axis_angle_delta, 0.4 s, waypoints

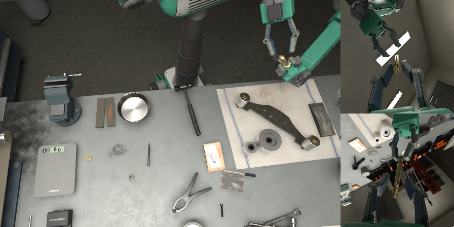R 465 11 482, 73 3 -69, 51 65 56, 36. L 492 47 417, 0 -64 77, 0 -77 -64, 19. Base. Camera 685 -434 1010, -31 14 -94, 41 91 0

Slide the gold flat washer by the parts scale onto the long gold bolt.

right position: -1.1 -5.3 0.0; rotation: 0.61 -0.25 -0.75 14.4
left position: -0.1 -0.1 0.1; rotation: 0.22 -0.72 0.65 0.1; gripper: 0.0
base: 0.0 0.0 0.0
